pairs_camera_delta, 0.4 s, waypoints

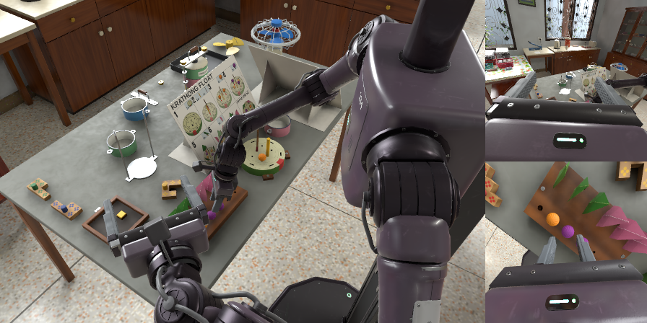R -89 132 1180, -28 74 62, -18 -67 72, 38. L -147 54 579, -41 -60 69, 91 -29 29, 110. Base. Camera 1041, 0 -70 -71

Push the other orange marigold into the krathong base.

R: position x=-30 y=+49 z=+0 rotation rx=+1.2 ry=-12.7 rz=-8.0 | L: position x=+0 y=+0 z=+0 rotation rx=+0.0 ry=+0.0 rz=+0.1 | base forward=+0 left=+0 turn_left=+0.0
